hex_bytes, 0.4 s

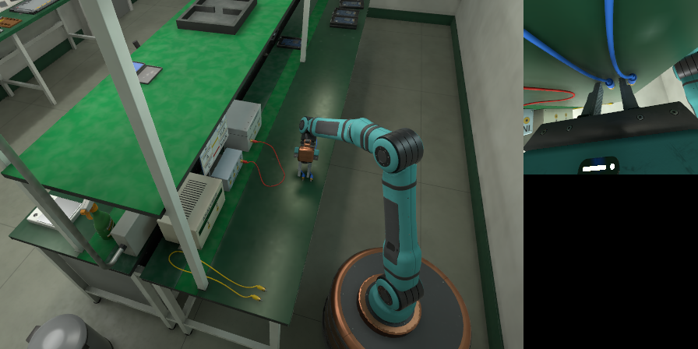R 165 1161 1025, -14 70 -70, 98 0 -20, 30. Camera 1177, -2 75 66, 100 3 0

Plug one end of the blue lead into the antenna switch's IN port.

7FB7FE807800800800FFF
